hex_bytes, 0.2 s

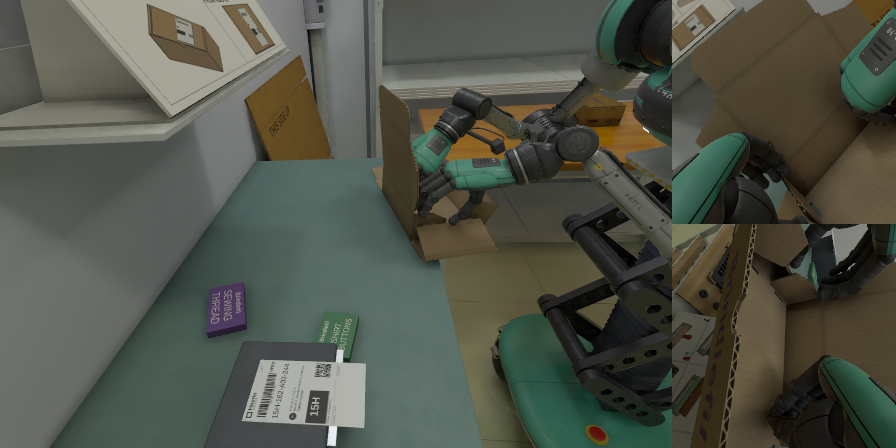R 132 378 726, -51 82 27, -48 -1 -88, 0, tips 10 39 124, 22 51 126, 4 51 125, -12 51 120, -28 49 109. L 161 338 552, -40 91 10, 89 41 -21, 44, tips 16 -17 124, 21 -76 126, 5 -76 126, -13 -76 122, -27 -78 110. Base. Camera 1201, -4 54 84, 100 7 0

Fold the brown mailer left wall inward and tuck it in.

8007FC8068037F07F5FFF8008008008008008008008008008008008008008008007A877E82E7FF8428BC7D98007F37FE800800800800800800800800800800800800800800800
